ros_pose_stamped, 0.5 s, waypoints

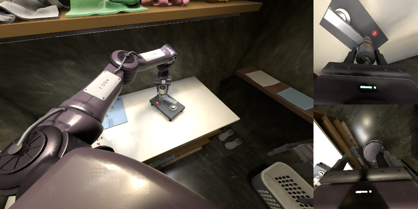R 356 -301 294, 0 0 -100, -87 -50 0, 110. L 651 276 154, 0 0 -100, -37 93 0, 55. Base. Camera 124 36 685, 56 31 -77, 48 -88 0
right_pose: {position: {x: 0.3556, y: -0.3015, z: 0.2937}, orientation: {x: -0.866, y: 0.499, z: -0.001, w: 0.000}}
right_gripper: {position: 0.1100}
left_pose: {position: {x: 0.6511, y: 0.2763, z: 0.1536}, orientation: {x: 0.191, y: -0.982, z: -0.001, w: 0.000}}
left_gripper: {position: 0.0553}
base: {forward: 0.0000, left: 0.0000, turn_left: 0.000}

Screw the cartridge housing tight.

right_pose: {position: {x: 0.3554, y: -0.3015, z: 0.2938}, orientation: {x: -0.869, y: 0.496, z: 0.001, w: 0.000}}
left_pose: {position: {x: 0.6507, y: 0.2765, z: 0.1522}, orientation: {x: 0.327, y: -0.945, z: -0.002, w: 0.001}}
left_gripper: {position: 0.0153}
base: {forward: 0.0002, left: 0.0000, turn_left: 0.000}
